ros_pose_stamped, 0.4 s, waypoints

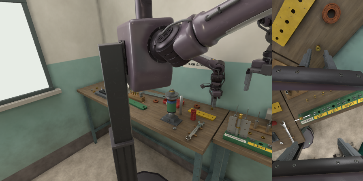R 437 -275 318, 0 0 -100, 26 -97 0, 110. L 592 105 45, 0 1 -100, 51 86 1, 33. Base. Camera -158 -618 561, 23 90 -37, 96 -27 -8
right_pose: {position: {x: 0.4366, y: -0.2749, z: 0.3177}, orientation: {x: -0.992, y: -0.129, z: 0.002, w: 0.001}}
right_gripper: {position: 0.1100}
left_pose: {position: {x: 0.5924, y: 0.1054, z: 0.0454}, orientation: {x: -0.263, y: -0.965, z: -0.004, w: 0.000}}
left_gripper: {position: 0.0331}
base: {forward: 0.0000, left: 0.0000, turn_left: 0.000}

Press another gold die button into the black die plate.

right_pose: {position: {x: 0.4365, y: -0.2747, z: 0.3178}, orientation: {x: -0.992, y: -0.129, z: 0.001, w: 0.000}}
left_pose: {position: {x: 0.5914, y: 0.1063, z: 0.0410}, orientation: {x: -0.263, y: -0.965, z: -0.004, w: 0.000}}
base: {forward: 0.0000, left: -0.0001, turn_left: 0.000}
